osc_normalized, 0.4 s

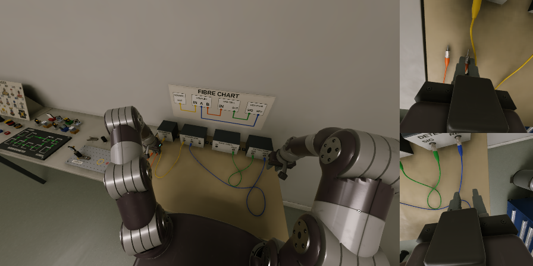R 452 -253 1011, 21 0 -98, -1 -100 0, 30. L 465 408 916, 22 1 -98, 0 -100 -1, 11. Base. Camera 22 21 1611, 69 17 -71, 24 -97 0

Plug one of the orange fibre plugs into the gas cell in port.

[-0.002, -0.002, 0.001, 0.000, 0.000, 0.000, 0.37, 0.061, -0.440, 0.216, 0.000, 0.000, 0.000, 1.00, 0.000, 0.000, 0.000]
